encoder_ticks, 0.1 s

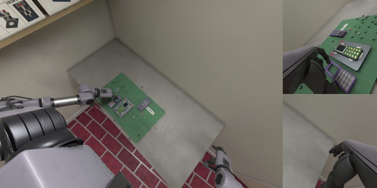R joints -9 36 105 -151 56 -170, 428 -319 131, 0 0 -100, 100 0 0, 96, tips 15 -12 123, 26 105 124, 5 106 125, -16 106 122, -40 102 103. L joints -48 51 112 53 -22 -16, 238 417 64, -2 -4 -100, -90 43 0, 33, tips 15 -14 110, 24 -79 112, 5 -44 74, -11 -40 66, -27 -38 59. Torso joints 621. Base. Head 45 68. Camera 201 40 889, 27 27 -92, 70 -71 0
1942,2455,3241,329,2690,119,96,15,-12,123,26,105,124,5,106,125,-16,106,122,-40,102,103,1506,2631,3321,2649,1797,1864,33,15,-14,110,24,-79,112,5,-44,74,-11,-40,66,-27,-38,59,621,0,0,2048,2554,2818

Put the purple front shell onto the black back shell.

1941,2456,3241,330,2690,119,96,15,-12,123,26,105,124,5,106,125,-16,106,122,-40,102,103,1572,2681,3290,2938,1690,1509,32,15,-14,110,24,-79,111,5,-44,74,-11,-40,66,-27,-37,59,621,0,0,2048,2554,2818
